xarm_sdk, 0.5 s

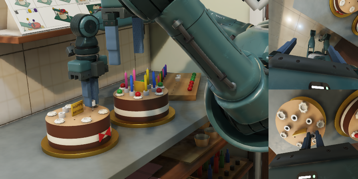R 517 -28 111, 0 0 -100, -25 -97 0, 17. L 307 173 287, 0 0 -100, 0 -100 0, 110. Base. Camera -16 891 427, 39 -88 -27, -92 -38 -6
right.set_servo_cartesian([516.9, -28.2, 111.2, 179.8, -0.3, -14.2])
right.set_gripper_position(129)
left.set_servo_cartesian([307.3, 172.8, 287.3, 180.0, 0.0, 0.0])
left.set_gripper_position(850)
base.move(0.0, 0.0, 0.0)

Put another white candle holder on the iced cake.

right.set_servo_cartesian([517.1, -27.9, 95.8, 179.9, -0.4, -14.2])
right.set_gripper_position(101)
base.move(-0.1, -0.1, 0.0)
